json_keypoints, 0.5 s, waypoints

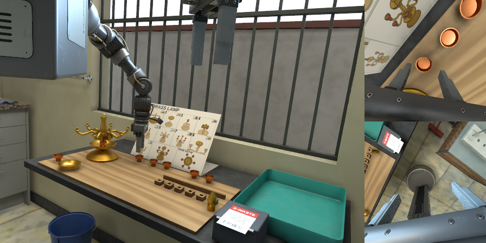R 351 -164 466, 0 0 -100, 0 -100 0, 110. L 324 617 81, -1 0 -100, -28 -96 0, 60. Camera 215 -570 437, 24 95 -18, 97 -23 8
{"right": {"points": [350.5, -164.6, 585.9, 350.6, -99.3, 466.0, 350.6, -229.3, 465.8]}, "left": {"points": [324.4, 616.8, 201.5, 312.4, 578.8, 81.5, 334.8, 655.1, 81.5]}}

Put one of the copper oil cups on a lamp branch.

{"right": {"points": [350.4, -164.4, 586.0, 350.6, -99.1, 466.1, 350.4, -229.1, 465.8]}, "left": {"points": [323.5, 621.1, 155.4, 312.5, 582.7, 35.4, 334.9, 659.0, 35.3]}}
